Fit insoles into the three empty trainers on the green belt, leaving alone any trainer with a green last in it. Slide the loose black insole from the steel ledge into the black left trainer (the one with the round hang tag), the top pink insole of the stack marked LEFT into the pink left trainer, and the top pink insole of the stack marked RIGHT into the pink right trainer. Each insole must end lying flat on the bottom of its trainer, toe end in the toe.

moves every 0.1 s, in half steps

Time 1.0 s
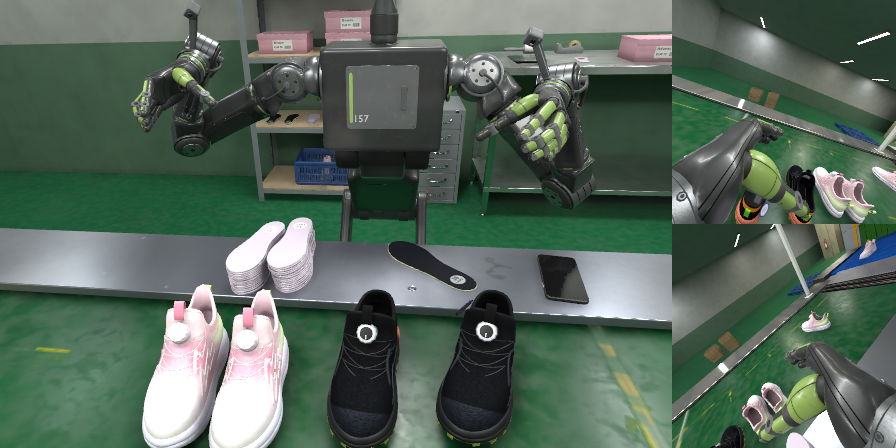C527 R427543449546540421413504451096t515488623i521606624m504606625r487607622l472604602e399582540 L559551418415543469477523595096t515512623i521394624m504394625r487393622l472396602e626601484

R500498500
R500492500 L500494500
R502480499e500480500 L500478500e500480500
R502464499e501464502 L503462501e501462502
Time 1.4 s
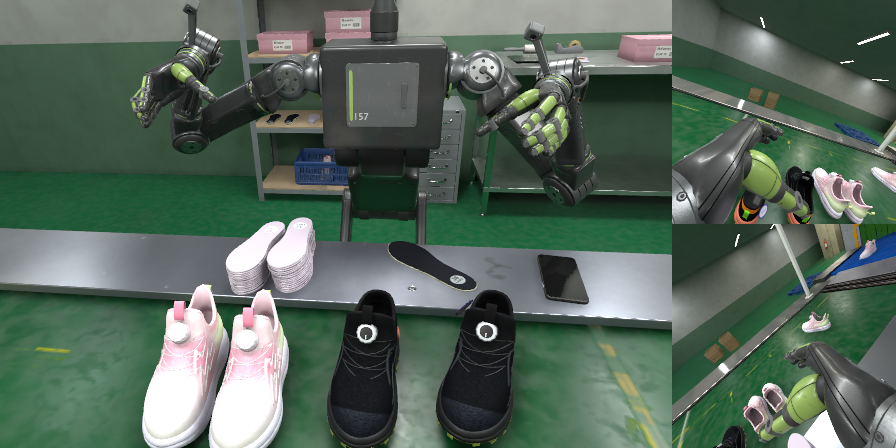C527 R427541449546540421413504451096t515488623i521606624m504606625r487607622l472604602e399580539 L559549418415543469477523595096t515512623i521394624m504394625r487393622l472396602e626599483

R503452501e500454500 L503452501e502454499
R501450502e496450498 L500452500e501454494
R500450500e496452498 L500452500e501454494
R500460500e503464501 L502462499e499462503
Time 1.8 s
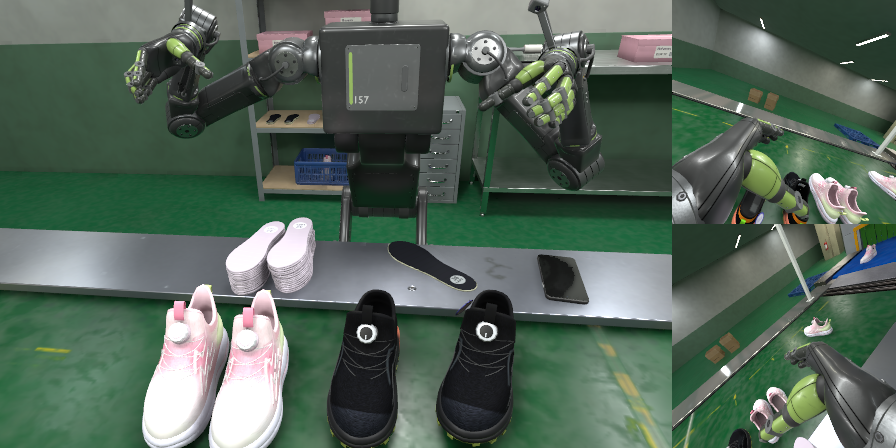C527 R426529449546540421413504451096t515488623i521606624m504606625r487607622l472604602e398569539 L559537418415544469477523595096t515512623i521394624m504394625r487393622l472396602e626589482

R503478501e507482503 L503478501e496478512
Le496492509
hold
hold
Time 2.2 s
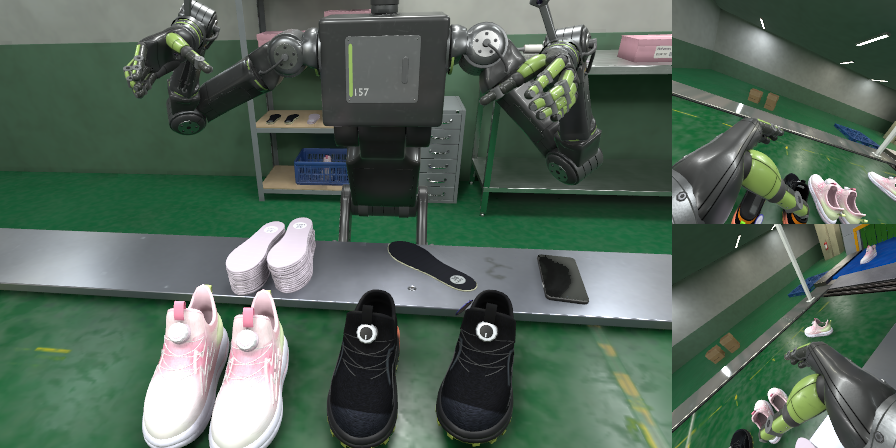C527 R427528449546540421413504451096t515488623i521606624m504606625r487607622l472604602e399567540 L559536418415543469477523595096t515512623i521394624m504394625r487393622l472396602e626586484

R500498500 L500498500
R500498500
Lm500502500
Li498500500m500519499r500511501l500502501
Li496500500m500544485r500542494l502524507
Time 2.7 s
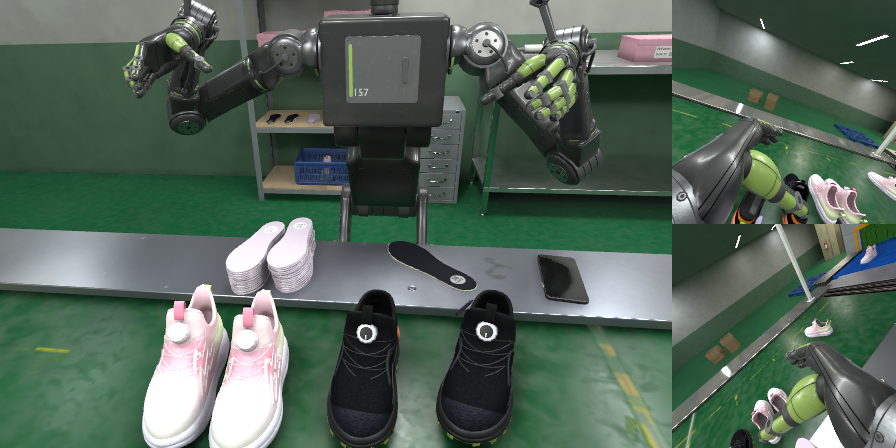C527 R427528449546540421413504451096t515488623i521606624m504606625r487607622l472604602e399567540 L559536418415543469477523595096t515512623i520394624m504406625r487400622l472398603e626586484

Li495500500m502555462r502564467l506554496
Lm502542456r503551448l507561468
Li498500500m502518468r502524456l504538454
Lr501504479l502512463
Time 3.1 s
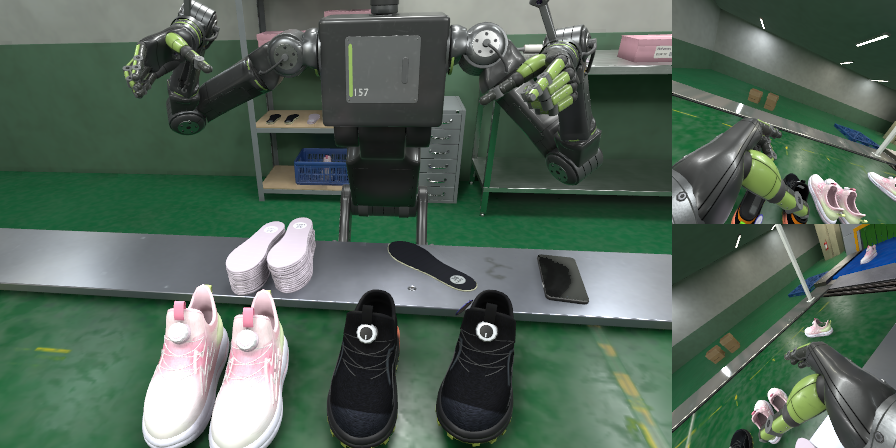C527 R427528449546540421413504451096t515488623i521606624m504606625r487607622l472604602e399567540 L559536418415543469477523595072t515512623i516396624m506456579r490460572l478462570e626586484

Lm500501494l500500483
Lm500500496r500499495l501500494
hold
L498500501499502498500r500500498
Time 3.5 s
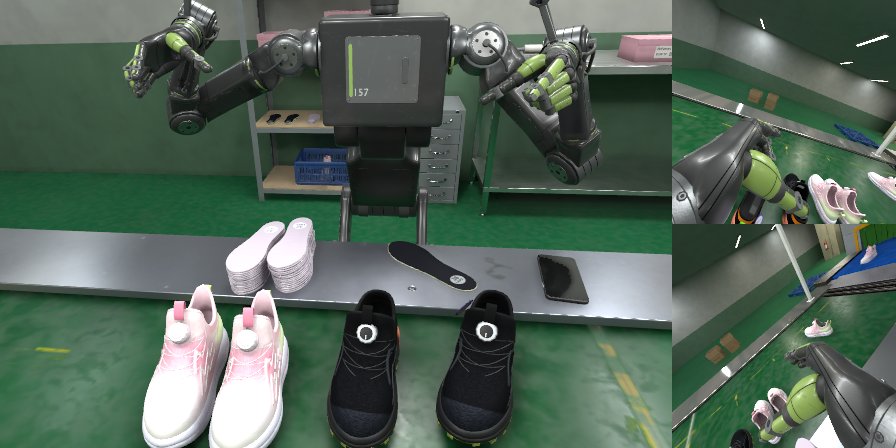C527 R427528449546540421413504451096t515488623i521606624m504606625r487607622l472604602e399567540 L559536418415543469477523595072t515512623i516395624m506456575r490460567l479461560e626586484

L493504500498504494500r500500499
L487510501498508489500e496498490
L482514502499512487500e493500488
L477518501497516483500e493498488
